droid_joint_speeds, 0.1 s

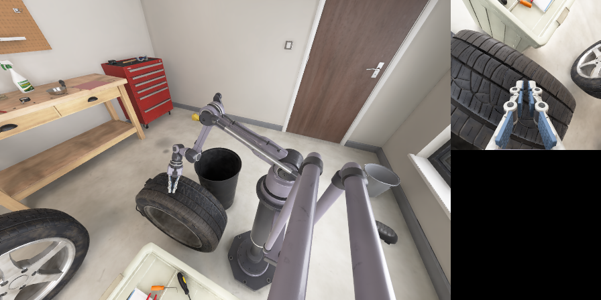R joints 4 70 153 30 92 49, 521 80 686, 0 50 -86, 80 52 30, 8. Camera 37 403 1396, 33 -69 -64, -90 -43 0

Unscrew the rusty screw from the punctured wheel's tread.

[0.02, 0.04, -0.01, 0.00, 0.01, -0.01, 0.92]
